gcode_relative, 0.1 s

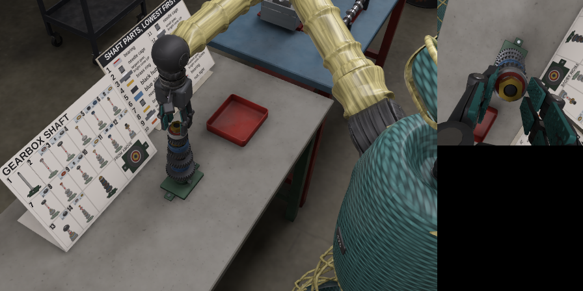R 559 -362 271, 0 1 -100, 89 -46 0, 42. Base. Camera 525 509 1223, -6 -63 -77, -100 9 0

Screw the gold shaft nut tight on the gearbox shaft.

G91 G1 X-0.2 Y-0.4 Z0.5 A0.2 B-0.2 C10.8 S42.5
